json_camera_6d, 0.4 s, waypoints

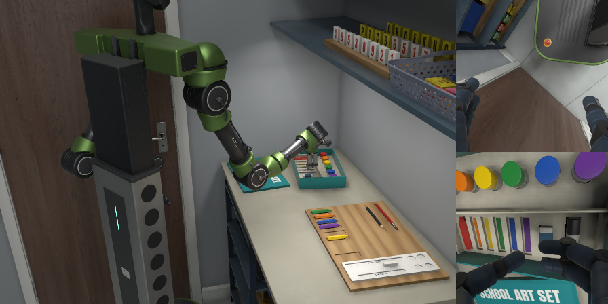R 358 50 2125, 5 77 64, 5 64 -77, 15, tips 0 -16 129, 12 16 131, -12 16 131. L -325 260 2121, 19 82 53, -67 50 -54, 126, tips 0 75 145, 12 -74 147, -12 -74 147. Base. Camera 1857, -4 -91 -41
{"right": {"position": [0.358, 0.050, 2.125], "rotation": [0.997, -0.073, 0.010, 0.055, 0.636, -0.770], "gripper": 0.015, "thumb": [0.000, -0.016, 0.129], "index": [0.012, 0.016, 0.131], "middle": [-0.012, 0.016, 0.131]}, "left": {"position": [-0.325, 0.260, 2.121], "rotation": [0.717, 0.256, -0.649, -0.672, 0.505, -0.542], "gripper": 0.126, "thumb": [0.000, 0.075, 0.145], "index": [0.012, -0.074, 0.147], "middle": [-0.012, -0.074, 0.147]}, "base": [0.000, 0.000, 0.000]}

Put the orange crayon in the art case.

{"right": {"position": [0.361, 0.126, 1.958], "rotation": [0.993, -0.109, 0.053, 0.095, 0.422, -0.902], "gripper": 0.015, "thumb": [0.000, -0.016, 0.129], "index": [0.012, 0.016, 0.131], "middle": [-0.012, 0.016, 0.131]}, "left": {"position": [-0.325, 0.260, 2.121], "rotation": [0.717, 0.257, -0.648, -0.672, 0.505, -0.542], "gripper": 0.126, "thumb": [0.000, 0.075, 0.145], "index": [0.012, -0.074, 0.147], "middle": [-0.012, -0.074, 0.147]}, "base": [0.000, 0.000, 0.000]}
